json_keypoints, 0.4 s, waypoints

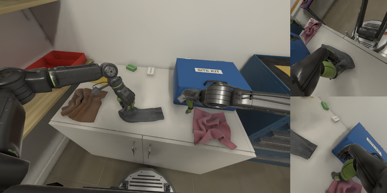R 439 -183 125, 1 0 -100, 99 11 1, 54, tips 15 12 124, 21 81 125, 4 82 125, -13 82 122, -28 84 110. L 448 135 79, 10 21 -97, 43 87 23, 3, tips 16 -42 123, 22 -60 125, 4 -59 125, -13 -54 121, -28 -56 109. Base. Head 3 49. Camera 101 3 573, 66 3 -75, 5 -100 0
{"right": {"points": [437.5, -182.7, 244.6, 401.7, -186.8, 124.3, 475.5, -178.7, 125.0], "thumb": [14.7, 12.2, 124.3], "index": [21.2, 81.3, 124.9], "middle": [3.7, 81.6, 125.1], "ring": [-12.7, 81.8, 121.6], "little": [-27.8, 84.4, 109.5]}, "left": {"points": [435.4, 110.5, 196.2, 452.5, 145.0, 82.0, 442.9, 125.2, 76.8], "thumb": [16.4, -41.7, 122.8], "index": [21.7, -60.2, 125.4], "middle": [4.2, -58.5, 124.6], "ring": [-12.9, -54.1, 121.4], "little": [-27.5, -56.1, 108.8]}, "base": [0.0, 0.0, 0.000], "head": [0.049, 0.850]}

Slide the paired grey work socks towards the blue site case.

{"right": {"points": [437.6, -183.0, 244.5, 401.6, -187.0, 124.1, 475.8, -178.9, 124.8], "thumb": [14.8, 12.5, 124.3], "index": [21.2, 81.1, 124.9], "middle": [3.8, 81.4, 125.2], "ring": [-12.6, 81.6, 121.7], "little": [-27.7, 84.4, 109.5]}, "left": {"points": [425.0, 65.8, 197.1, 441.6, 119.6, 90.6, 436.2, 102.0, 82.7], "thumb": [19.5, -70.5, 106.9], "index": [20.0, -39.5, 117.3], "middle": [4.0, -49.4, 120.5], "ring": [-12.8, -53.4, 121.1], "little": [-27.6, -55.1, 108.8]}, "head": [0.048, 0.850]}
